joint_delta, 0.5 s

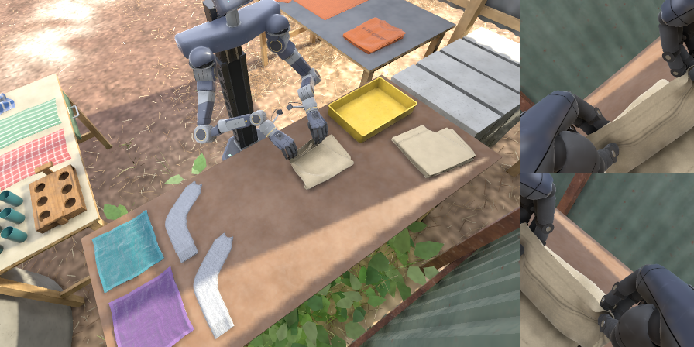R joints 34 47 -75 101 10 -59 45, 580 -42 895, 38 15 -91, 89 22 41, 0, tips 16 50 120, 22 60 127, 3 55 125, -13 51 122, -27 53 109. L joints 44 39 -71 105 13 -57 32, 578 99 896, 40 -14 -91, -89 20 -42, 0, tips 17 -46 121, 21 -61 126, 4 -59 125, -13 -54 122, -28 -56 110. Torso joints 521. Base. Camera 1219 -494 1959, -50 21 -84, 51 85 -9

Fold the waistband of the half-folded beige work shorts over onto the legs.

R605364393534315595515500t500507497i498485495m500497499r500500500l500500500 L668338355530356637454500t500491495i499512495m500504498r500500500l500500500 B500500500
